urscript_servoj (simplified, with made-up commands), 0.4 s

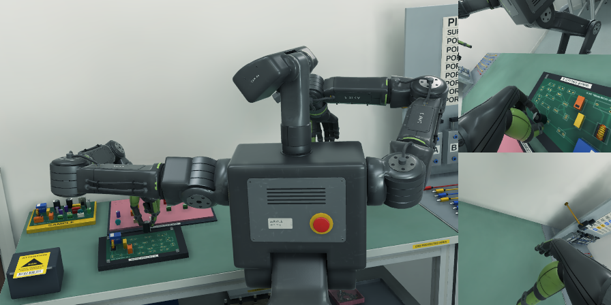R joints 113 22 -88 107 -103 99 -83, 459 -38 1053, 0 0 -100, 97 -26 0, 96, tips 15 -12 123, 21 106 124, 4 106 125, -13 107 122, -28 104 102. L joints 35 94 -43 95 127 -87 -100, 309 456 883, 1 4 -100, 15 99 4, 9, tips 15 -28 125, 16 -61 126, 6 -44 68, -10 -41 61, -22 -40 55. Torso joints 349. Base. Camera -1153 -55 1559, 94 16 -30, 15 -99 -7
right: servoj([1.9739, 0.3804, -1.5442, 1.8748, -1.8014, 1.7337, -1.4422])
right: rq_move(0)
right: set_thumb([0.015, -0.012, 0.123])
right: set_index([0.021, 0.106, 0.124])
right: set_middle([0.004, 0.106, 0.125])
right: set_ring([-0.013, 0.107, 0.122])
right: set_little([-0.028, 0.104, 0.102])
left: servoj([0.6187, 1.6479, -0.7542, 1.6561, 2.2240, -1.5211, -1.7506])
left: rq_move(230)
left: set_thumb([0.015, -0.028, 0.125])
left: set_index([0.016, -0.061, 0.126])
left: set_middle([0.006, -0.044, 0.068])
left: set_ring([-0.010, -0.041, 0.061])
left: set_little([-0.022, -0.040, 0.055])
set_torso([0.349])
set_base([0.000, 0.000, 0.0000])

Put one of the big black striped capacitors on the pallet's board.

left: servoj([0.6050, 1.6452, -0.7725, 1.6610, 2.2139, -1.4884, -1.7637])
left: rq_move(255)
left: set_thumb([0.016, -0.033, 0.124])
left: set_index([0.016, -0.057, 0.125])
left: set_little([-0.021, -0.040, 0.055])
